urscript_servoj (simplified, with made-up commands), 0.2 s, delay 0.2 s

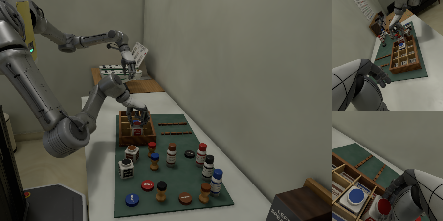R joints 24 33 -59 118 -1 -89 78, 538 -125 112, 4 1 -100, 99 -15 4, 31, tips 14 25 134, 25 73 136, 6 70 135, -11 46 60. L joints 24 56 -20 110 84 -75 -34, 573 310 211, 0 0 -100, -34 94 0, 60, tips 12 -13 134, 26 -89 136, 7 -89 135, -11 -44 71. Torso joints 819. Base. Camera 310 -1050 636, 33 84 -43, 94 -34 7
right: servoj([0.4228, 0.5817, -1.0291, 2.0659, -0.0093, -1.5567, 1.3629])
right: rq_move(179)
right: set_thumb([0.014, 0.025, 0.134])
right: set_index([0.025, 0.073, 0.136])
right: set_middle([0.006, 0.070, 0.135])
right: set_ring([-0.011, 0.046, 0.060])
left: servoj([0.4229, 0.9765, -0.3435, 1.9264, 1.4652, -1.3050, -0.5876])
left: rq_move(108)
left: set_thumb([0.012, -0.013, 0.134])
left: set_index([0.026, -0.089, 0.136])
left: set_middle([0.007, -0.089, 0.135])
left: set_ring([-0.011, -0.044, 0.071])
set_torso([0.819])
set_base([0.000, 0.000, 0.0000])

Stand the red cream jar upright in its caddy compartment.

right: servoj([0.3983, 0.5740, -1.0478, 2.0042, -0.0443, -1.4889, 1.3780])
right: rq_move(216)
right: set_thumb([0.014, 0.041, 0.130])
right: set_index([0.025, 0.064, 0.134])
right: set_middle([0.007, 0.064, 0.133])
right: set_ring([-0.011, 0.045, 0.061])
left: servoj([0.4223, 0.9760, -0.3440, 1.9258, 1.4646, -1.3044, -0.5884])
left: set_thumb([0.013, -0.013, 0.134])
left: set_index([0.026, -0.089, 0.135])
left: set_ring([-0.011, -0.044, 0.072])
set_base([0.000, 0.000, 0.0005])
